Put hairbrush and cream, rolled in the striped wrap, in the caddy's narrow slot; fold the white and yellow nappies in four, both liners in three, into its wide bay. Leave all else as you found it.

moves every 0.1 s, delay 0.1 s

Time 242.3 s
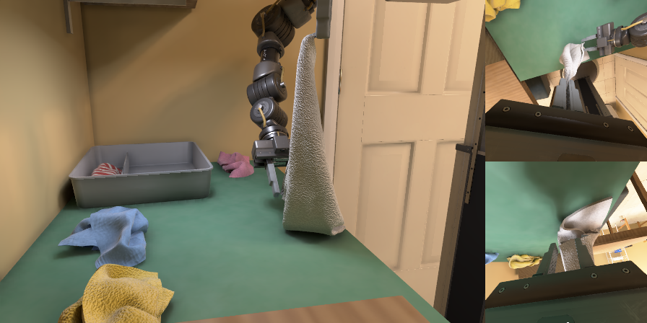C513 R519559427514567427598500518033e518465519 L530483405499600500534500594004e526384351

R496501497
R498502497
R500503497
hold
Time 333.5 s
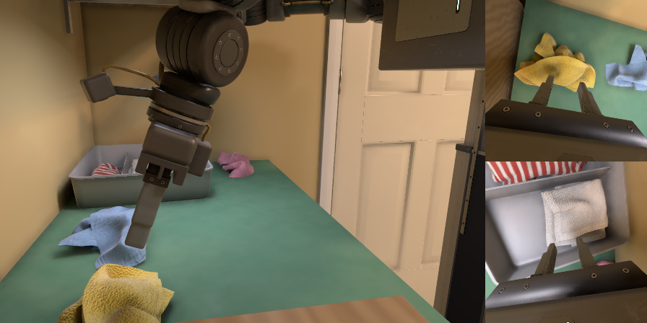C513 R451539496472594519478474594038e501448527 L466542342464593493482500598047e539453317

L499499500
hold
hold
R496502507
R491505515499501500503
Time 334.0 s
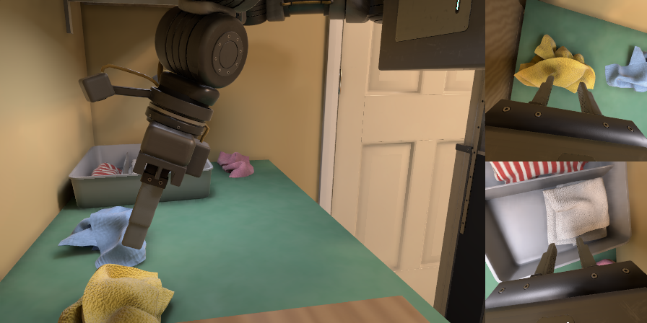C513 R451539496472594519478474594038e501448528 L466542342463593493482500598047e539453317

R484509525
R479512531498501500504
R477513534498500501500
R477513535498500501500
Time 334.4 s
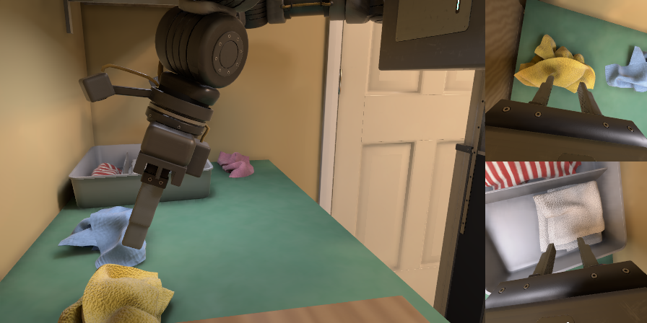C513 R446542504472594518479476595042e502450531 L466542342463593493482500598047e539453317

R477512535
R478513535498500501500
R479514532498500501500
R482515528497500500500
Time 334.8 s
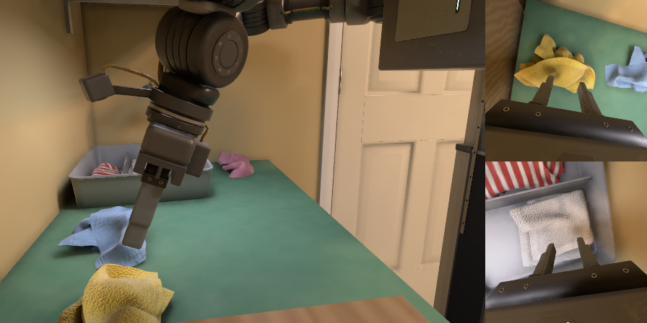C513 R437547518472595516480478595042e503454534 L466542342463593493482500598047e539453317

R486517521496500500500
R490518516496500500500
R493520513495499500500
R493519512495499499500
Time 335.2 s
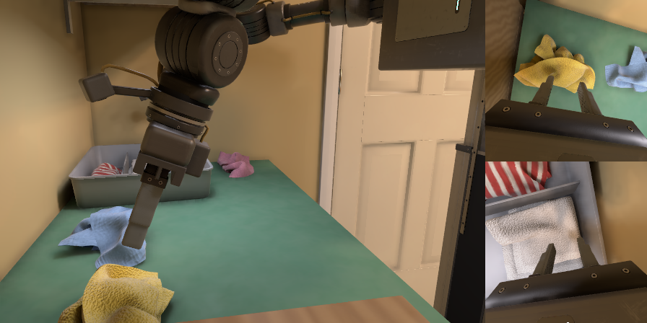C513 R430555527472595511479483596042e504462532 L466542342463593493482500598047e539453317

R494518511496500499500
R495517508497500500500
R498516504
R499514502
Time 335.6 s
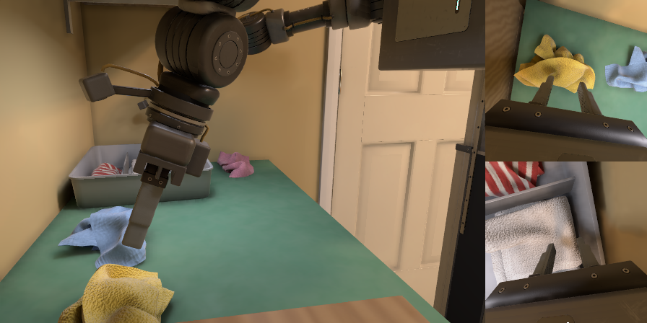C513 R428561531473596506479488597042e504468528 L466542342463593493482500598047e539453317

R500511501
R500508501
hold
R500502500
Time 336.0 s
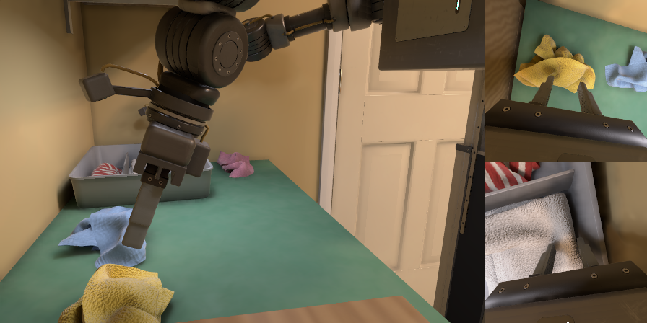C513 R428566532473596505479489597042e504472525 L466542342463593493482500598047e539453317

hold
hold
hold
R499502500
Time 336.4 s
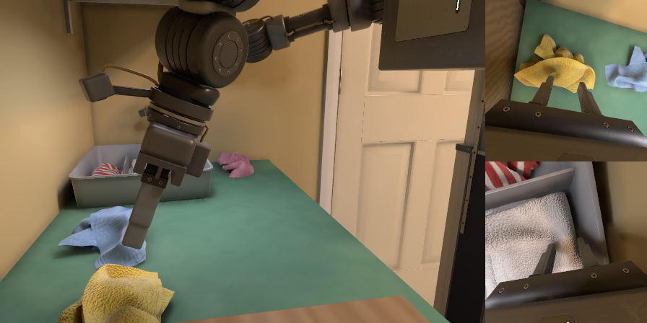C513 R428566532473596505479489597042e504473525 L466542342463593493482500598047e539453317

R499504500
hold
hold
R500501500
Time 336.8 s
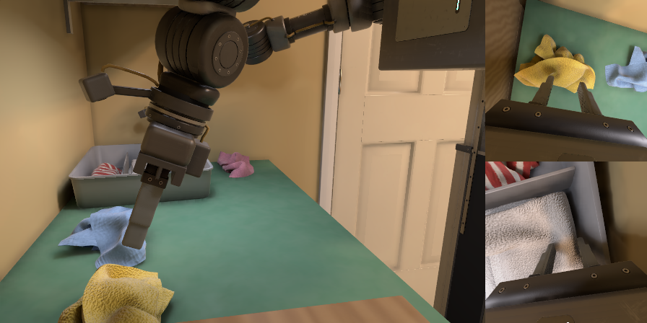C513 R428567532473596505479489597042e504474523 L466542342463593493482500598047e539453317

hold
hold
hold
R499502500
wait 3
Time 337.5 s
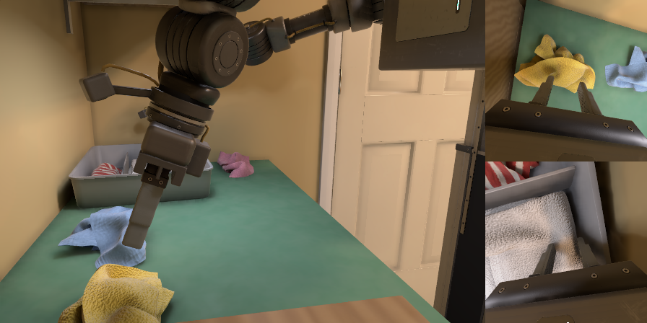C513 R428568532473596505479489597042e504475522 L466542342463593493482500598047e539453317

R499502500
R499503500500500500496
hold
hold
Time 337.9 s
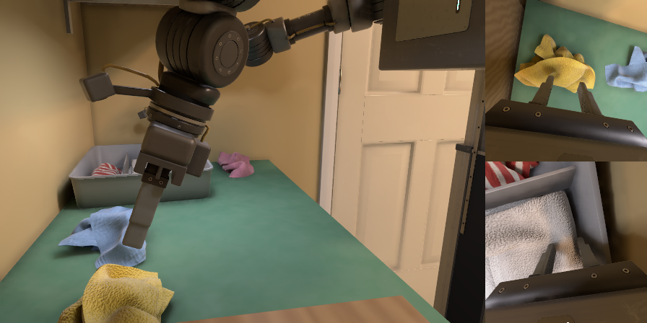C513 R427568532473596505479489597042e504476521 L466542342463593493482500598047e539453317

hold
R499502501501500500497
hold
hold
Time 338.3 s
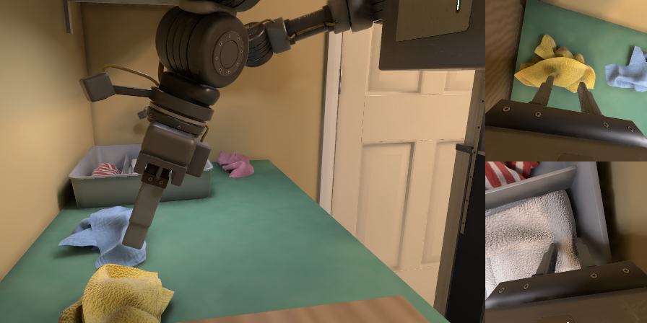C513 R427568531473596505478489597036e504476520 L466542342463593493482500598047e539453317

R500502501
R500503501500500500496
hold
hold
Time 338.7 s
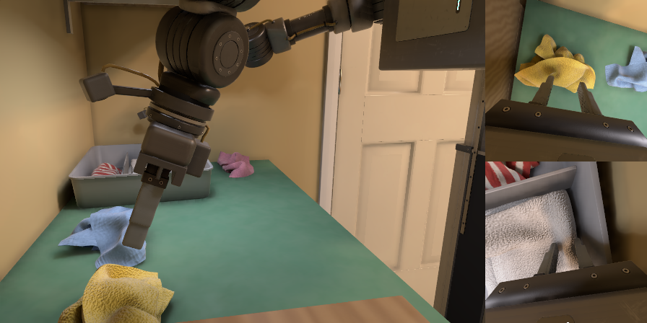C513 R427568531473596505478489597032e504476520 L466542342463593493482500598047e539453317

hold
R500503501501500500494
hold
R500503501500500500497
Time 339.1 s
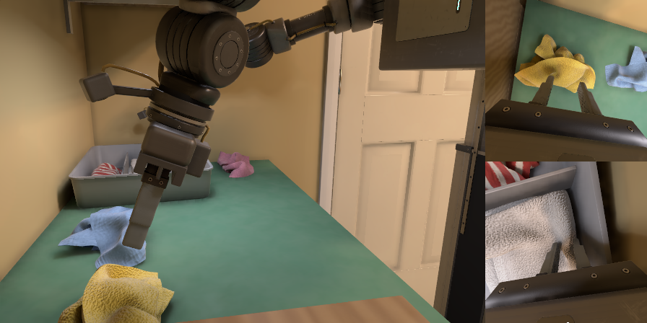C513 R427568531473596505478489597026e504477519 L466542342463593493482500598047e539453317

hold
R500503501500500500495
hold
hold
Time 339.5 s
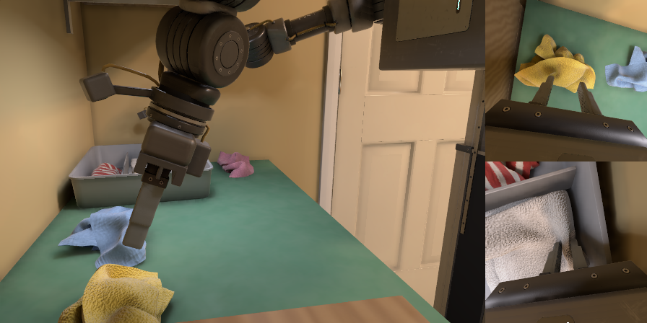C513 R427568531473596505479489597019e504477520 L466542342463593493482500598047e539453317

hold
R500503501501500500493
hold
hold
hold
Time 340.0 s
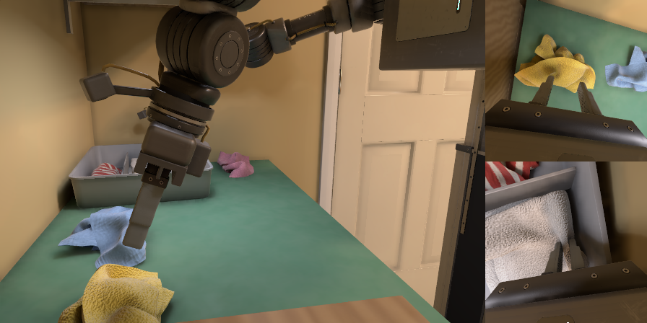C513 R427568531472596505479488597015e504477520 L466542342463593493482500598047e539453317

R501503501500500500494
hold
hold
R500503501500500499500
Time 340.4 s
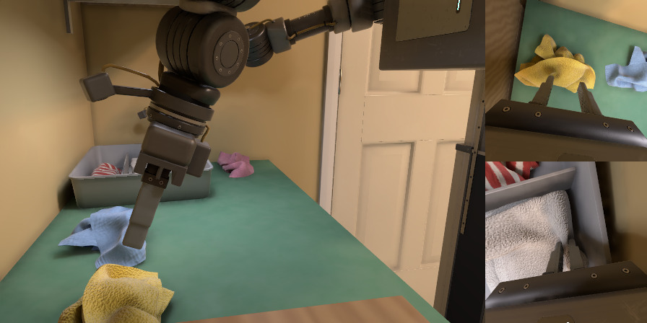C513 R427568531472596505479488597012e504476521 L466542342463593493482500598047e539453317

R500503501500500499494
hold
R501503500500500500495
R501503500500500500495
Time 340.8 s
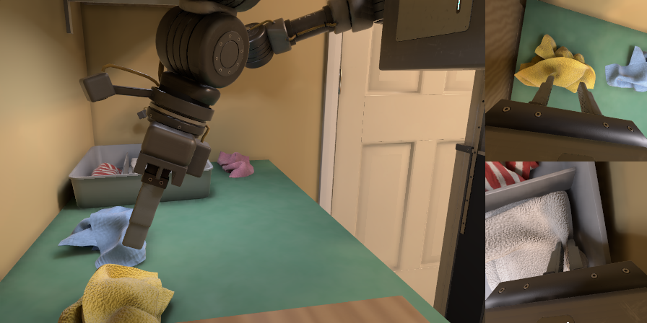C513 R427568532473596505479489597010e504477519 L466542342463593493482500598047e539453317

R501503501500500500495
hold
R500503500
hold
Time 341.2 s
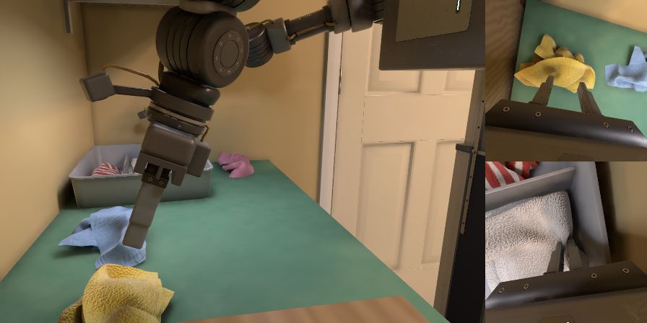C513 R427568532472596505479489597010e504476520 L466542342463593493482500598047e539453317

hold
R500501500
R501501500
R501501500
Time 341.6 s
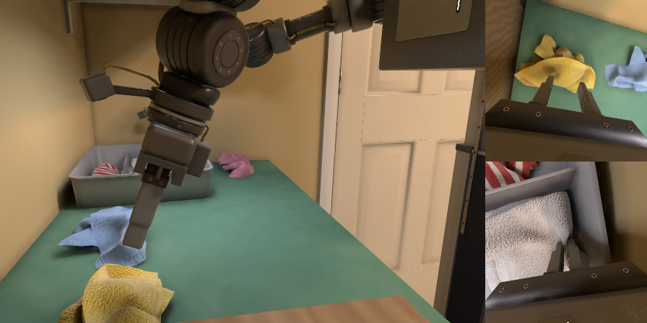C513 R427568532472596505479489597010e504476520 L466542342463593493482500598047e539453317

R501501500
hold
hold
hold
R501496498502500500500 L503500501500501499500
